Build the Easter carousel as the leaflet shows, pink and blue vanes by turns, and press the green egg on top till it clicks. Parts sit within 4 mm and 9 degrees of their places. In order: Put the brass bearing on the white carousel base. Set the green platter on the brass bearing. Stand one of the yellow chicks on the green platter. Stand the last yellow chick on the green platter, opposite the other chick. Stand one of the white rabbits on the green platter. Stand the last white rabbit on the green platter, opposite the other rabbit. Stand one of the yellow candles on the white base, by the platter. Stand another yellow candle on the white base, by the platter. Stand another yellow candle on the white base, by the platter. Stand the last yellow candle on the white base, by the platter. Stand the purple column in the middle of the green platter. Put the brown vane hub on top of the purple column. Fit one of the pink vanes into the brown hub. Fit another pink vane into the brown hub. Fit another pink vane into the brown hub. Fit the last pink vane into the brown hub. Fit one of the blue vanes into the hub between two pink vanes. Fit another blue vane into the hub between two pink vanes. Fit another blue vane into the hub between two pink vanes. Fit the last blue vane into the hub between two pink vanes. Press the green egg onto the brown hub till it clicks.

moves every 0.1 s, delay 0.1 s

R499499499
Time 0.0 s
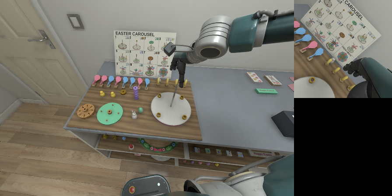C551 R532578344500600500484500599096t515488623i521606624m504606625r487607622l472604602e596499270

R499497499
R499491499e501492500
R499482498e501483500
R499474498e502478499
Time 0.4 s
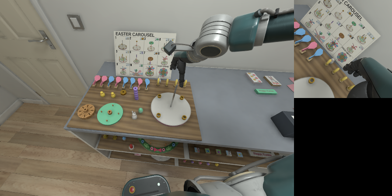C551 R532578344500600500484500599096t515488623i521606624m504606625r487607622l472604602e596499270

R499472498e502478498
R499474499e502479499
R499477499e501479500
R499480499e501480501
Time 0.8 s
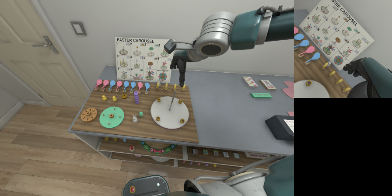C551 R532577344500600500484500599096t515488623i521606624m504606625r487607622l472604602e596499269

R499486499e501482503
hold
hold
hold
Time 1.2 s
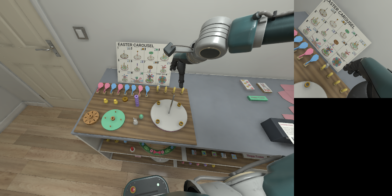C551 R532579344500600500484500599096t515488623i521606624m504606625r487607622l472604602e596500270

hold
hold
B500502499
B502509495
B505521488
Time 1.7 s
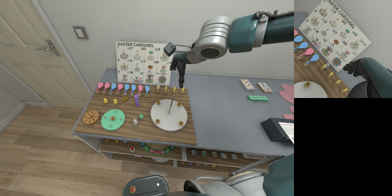C551 R532579344499600500484500599096t515488623i521606624m504606625r487607622l472604602e595499270

B509534481
B512545475
B514554471
B516561467
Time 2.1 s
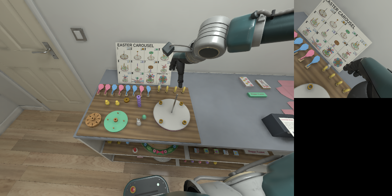C551 R531579344500600500484500599096t515488623i521606624m504606625r487607622l472604602e592499270

B517564465
B518564464
B517562465
B516559467
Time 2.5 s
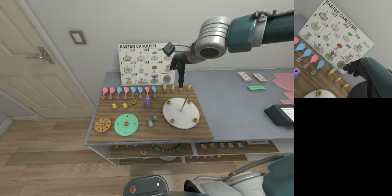C551 R532579344500600500484500599096t515488623i521606624m504606625r487607622l472604602e594499270

B514552471
B511543476
B508532482
B505520489
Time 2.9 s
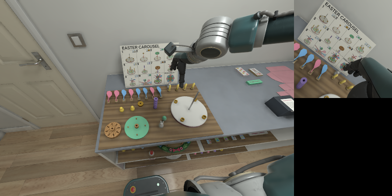C551 R533579344500600500484500599096t515488623i521606624m504606625r487607622l472604602e598500270

hold
hold
hold
hold
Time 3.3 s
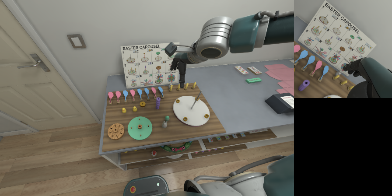C551 R533579344499600500484500599096t515488623i521606624m504606625r487607622l472604602e597500270

hold
hold
hold
hold
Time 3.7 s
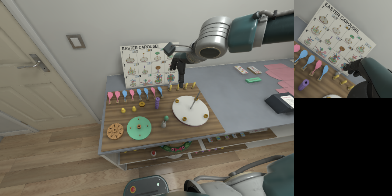C551 R532579344500600500484500599096t515488623i521606624m504606625r487607622l472604602e596499270

hold
E500501
E501503
E501504
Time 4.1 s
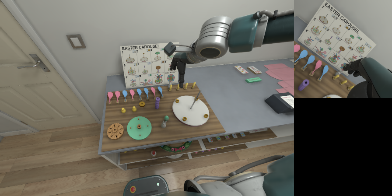C551 R532579344500600500484500599096t515488623i521606624m504606625r487607622l472604602e596499270

hold
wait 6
Rm500499500
Ri498500500m500485500r500492501l500499501
Ri496500500m500453485r500462496l502480507
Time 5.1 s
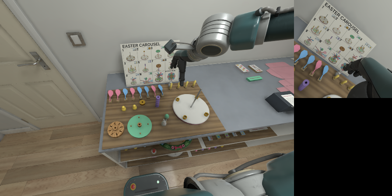C552 R533578344500600500484500599096t515488623i521606624m504605625r487606622l472604602e596499270

Ri495500500m501446465r502438471l505448498
Rm502460454r502448450l507439471
Ri498500500m502484466r503476452l505461452
Rl502488465
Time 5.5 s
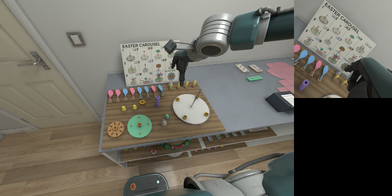C552 R533578344500600500485500599072t515488623i516604624m505546584r490541582l478542587e596499270

Rm501499495l500500484
hold
Rm500500499l500501497e507509503
R498500498e516523507
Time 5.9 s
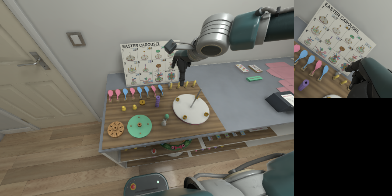C552 R533578344500600500484500599072t515488623i515606624m507544575r490540567l478538561e597500270

Re522533510
Re522537511
Re518536511
Re515534510
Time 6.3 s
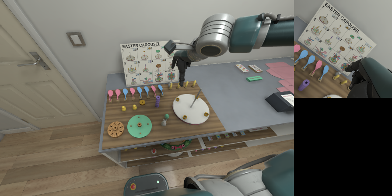C552 R532578344500600500485500599072t515488623i515606624m506544574r490540567l478539560e605514275

Re512532509
Re510530508
R499500499e509529507
Re507527507
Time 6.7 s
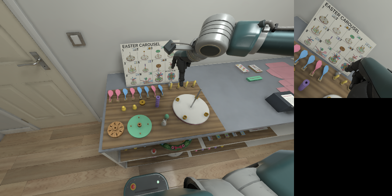C552 R532578344500600500485500599072t515488623i515606624m506544574r490540567l478539560e609526278

Re505526507
Re504524506
Re503524506
Re503522505
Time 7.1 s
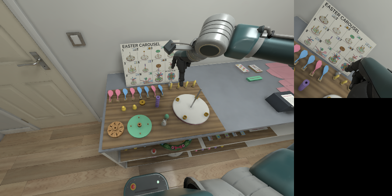C552 R532578344500600500485500599072t515488623i515606624m506544574r490540567l478539560e611536281

Re502519504
hold
hold
hold
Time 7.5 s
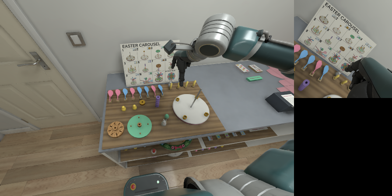C552 R532578344500600500485500599072t515488623i515606624m506544574r490540567l478539560e611540283

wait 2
R500500499
R501499499
R502499499
R504499499500501499500
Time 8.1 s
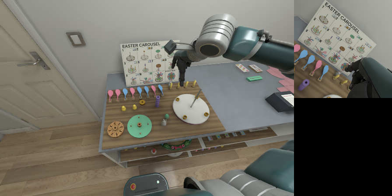C552 R533578344500600500485500599072t515488623i515606624m506544574r490540567l478539560e611540282

R506499499
R508499500499501499500e504498493
R510499500499502499500e504494491
R511499500e505494489
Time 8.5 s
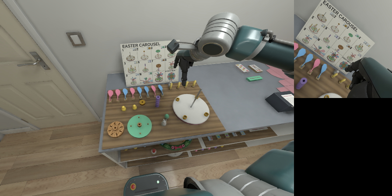C552 R536578344501600499486501599072t515488623i515606624m506544574r490540567l478539560e612539280

R513499499500502499500e505498489
R515499499499503499500e506498488
R516499500499503500500e506498487
R516498500499503500500e507499486
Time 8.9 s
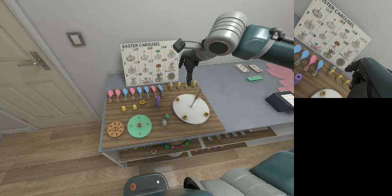C552 R542578344502600498490502599072t515488623i515606624m506544574r490540567l478539560e614537276

R517499499499503501500e507501485
R519500498499503501500e508502483
R519501498499503501500e508502483
R519501498499503502500e508505483
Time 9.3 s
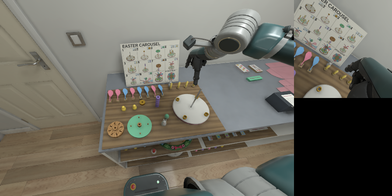C552 R550578344500600497494503600072t515488623i515606624m506544574r490540567l478539560e617537269

R518502498499503503500e507507484
R518503497498503504500e507507483
R516504496498503504500e507509484
R514505497499502505500e506510485
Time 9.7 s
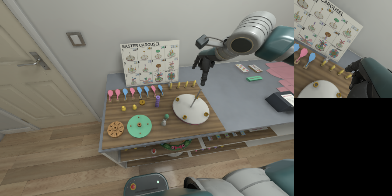C552 R558579344495600494498506600072t515488623i515606624m506544574r490540567l478539560e620540263

R512507497499501506500e506515486
R510507497498501507500e506517487
R507509497498500507500e505518489
R503509499499500507500e504519492
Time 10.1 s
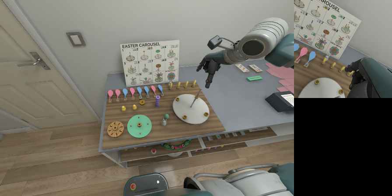C552 R563582343485599492499508600072t515488623i515606624m506544574r490540567l478539560e622545258

R499510500499499508500
R496510500499498508500
R493511500499497509500
R489509502499496509500
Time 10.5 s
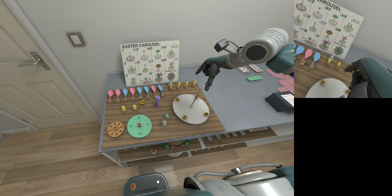C552 R562586343476597490497509600072t515488623i515606624m506544574r490540567l478539560e622551257

R485509503499495508500
R481508503500494508500
R478507503500493508500e490579519
R477505504501493508500e495558517
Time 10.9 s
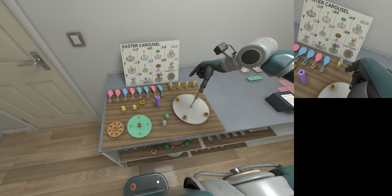C552 R556591344464592486487510599072t515488623i515606624m506544574r490540567l478539560e623551257

R464504507501489509500e491551527
R451504510501486508500e488529535
R446502510501485507500e487518537
R450501509502485506500e488508533
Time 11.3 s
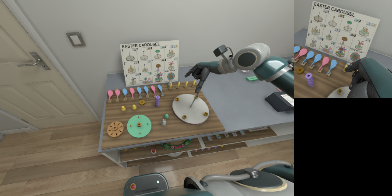C552 R548592346457589484479508597072t515488623i515606624m506544574r490540567l478539560e619565265

R459499506502487505500e490502526
R469498503502490503500e492497520
R474497501502492502500e493495517
R474497501502492501500e492494518
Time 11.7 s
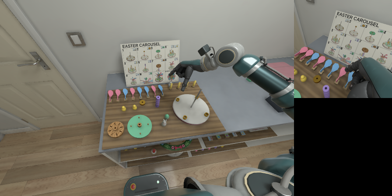C552 R534592348455587478463504593072t515488623i515606624m506544574r490540567l478539560e617566273

R475497502502492500500e493493516
R477496502503492500500e493491515
R479496501503493499500e494489513
R481496500503494498500e493490513
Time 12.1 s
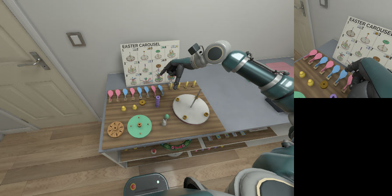C552 R523591349458587476451501587072t515488623i515606624m506544574r490540567l478539560e612561282

R483496500502494498500e493487513
R486497500502495498500e494486511
R488496501502495497500e494488510
R489496501502496497500e495489509
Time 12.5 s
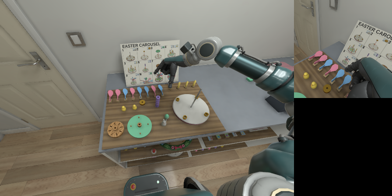C552 R517589350463589475444500583072t515488623i515606624m506544574r490540567l478539560e609555287

R491497501502496497500
R493497500503497498500
R494497500502497498500
R495497500502498498500
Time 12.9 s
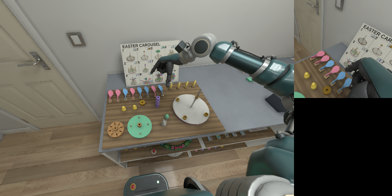C552 R514589351467591476440499580072t515488623i515606624m506544574r490540567l478539560e607554290

R496498501502498498500
R497498500501499498500
R497498500501499498500
hold
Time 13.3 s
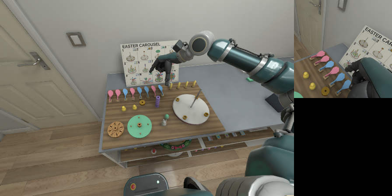C552 R513588351471593477438500579072t515488623i515606624m506544574r490540567l478539560e606554292

hold
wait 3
R498499498
R498499497
hold
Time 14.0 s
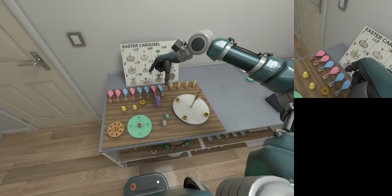C552 R513588352471593477438500578072t515488623i515606624m506544574r490540567l478539560e606554292

hold
hold
R493512502500490499500t500504501i500497501
R486527505500478499500t500509502i500491502
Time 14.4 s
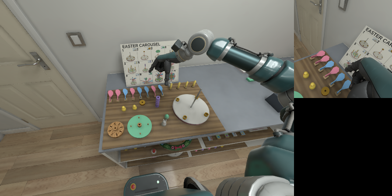C552 R512590352473593476434500575071t515489623i515605624m506544574r490540567l478539560e605554294

R478545508500468500500t500511501i500489501
R474556509500462500500t500513500i500488500
R472562509500459500500t500510500i500489500
R473562509501458500500t500511500i500488500e437532537
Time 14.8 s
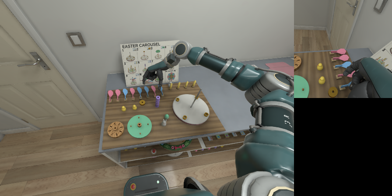C552 R503611355489593465406501533048t515504625i515589625m506544574r490540567l478539560e588566307

R474559508501459500500t500504500i500496500e429527533
R475556507501461500500t499500500e422524527
R481549505501470500500t500503500i500497500e431521517
R488539503501481500500t500503500e448516508
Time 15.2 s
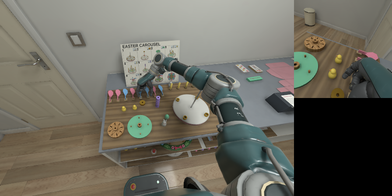C552 R495633358506593463401500484041t515508625i515584625m506544574r490540567l478539560e566575316

R496523501501491500500
R499509499t500503500
Rt501512499i501487499m500500499r500500498l501500499
R499499499501500499500t500499500i500499500m499500500r500500499l501500500
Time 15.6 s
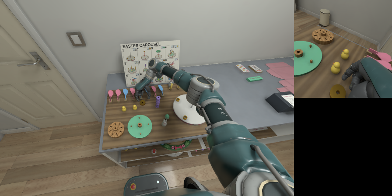C552 R494641359510593465404500472034t515512625i515580625m506544574r490540566l478539560e552579319

R499499499t500499500m500500501
Rm500500501r500500501
R499500498
R497500498
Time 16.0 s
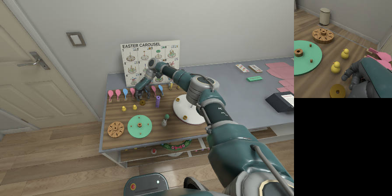C552 R493641359511593465404501472033t515514625i516579625m506544575r490540566l479539560e552579319

R495503498
R494510497
R495517497
R497518498
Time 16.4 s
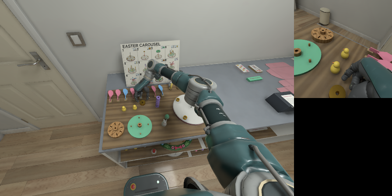C552 R492645359511593465404501472033t515514625i515579625m506544575r490540566l479539560e550581318

R498515499
R499509498
hold
Ri499501500
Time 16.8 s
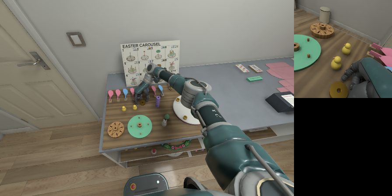C552 R491649359511593465404501472033t515513624i516579625m506544575r490540566l479539560e547583318

hold
Rt500505500i500496500
Ri500495500
hold
Rt500505500i500495500
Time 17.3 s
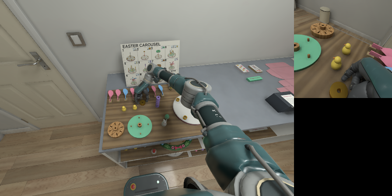C552 R491649359511593465404500472030t516516625i515577626m506544575r490540566l479539560e547583318

Ri500495500
Rt500505500i500495500
Rt499505500i499494500
Rt499500500
Ri500493499
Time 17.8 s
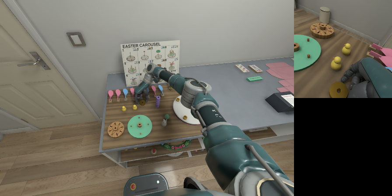C552 R491649359510593465404500472026t516518625i515575626m506544575r490540566l479539560e547583318

Ri500492499
hold
Rt499503499i500498499
Rt500508499i501493499m500500498r500501498l500500499
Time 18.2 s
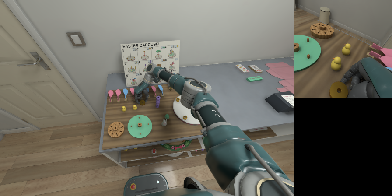C552 R491649359510593465404500472024t516518625i515570625m506544575r490540566l479539560e547583318

R501501499t500513498i501489498m500500497r500500497l500500497
R500498499t500514497i501487497m500500497
R500490499i502485496m500500497r500500497l501500497
R502477499t501512498i502486497m500500497r500500497
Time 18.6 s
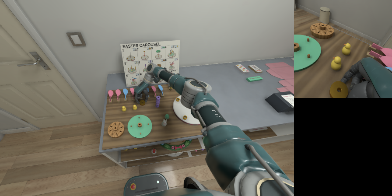C552 R491648359511593465404501472021t515521624i515570625m506544571r491540563l479539557e548583318

R507463498501502500500t501508499i501491498m500500497r500500497l501500498
R516455497500505500500t501506499i501493499m500500497r500500497l500500498e535480499
R526450497500509500500t501508499i501492499m500500497l500500498e544476497
R534450496500511500500t501510498i501491498m500500497r499501498l500501498e549478491
